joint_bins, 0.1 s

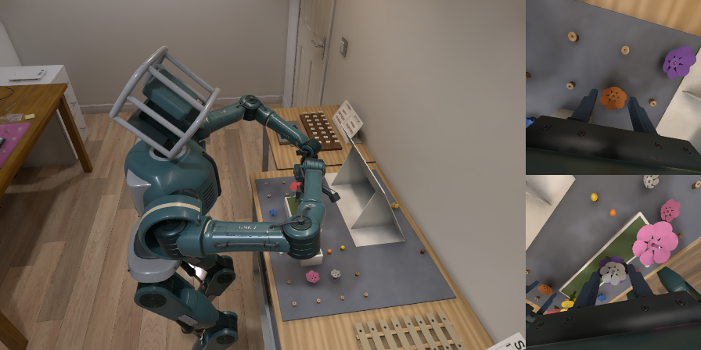R joints 98 18 -99 93 -82 84 -77, 453 -29 140, 0 0 -100, -50 -87 0, 49. L joints 89 39 -105 85 -90 74 -44, 519 216 37, 0 0 -100, 100 0 0, 55. Torso joints 383. Base. Camera 174 -807 1000, 12 76 -64, 99 -14 2

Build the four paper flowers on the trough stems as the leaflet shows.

128 128 128 128 128 128 128 114 128 128 128 128 128 128 128 90 128 128 128 128
